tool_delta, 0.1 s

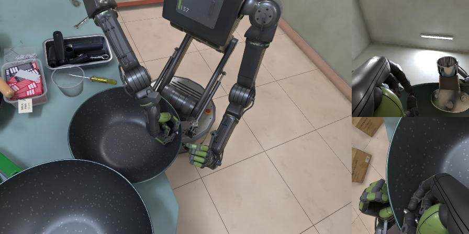R 110 669 367, 88 48 0, -35 63 -69, 0, tips 18 35 106, 19 56 108, 6 44 68, -10 41 60, -21 40 55. L 132 677 328, -93 -38 5, -32 84 45, 0, tips 18 -35 106, 19 -55 108, 7 -44 67, -10 -41 60, -21 -41 54. Camera 750, 13 83 54, 99 -16 0

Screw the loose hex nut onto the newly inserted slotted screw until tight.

R500500500500500500501t500502499i501498499m500500500r500500500l500500500 L524510501508510498500t500497499i501504498m500500499r500500500l500500500
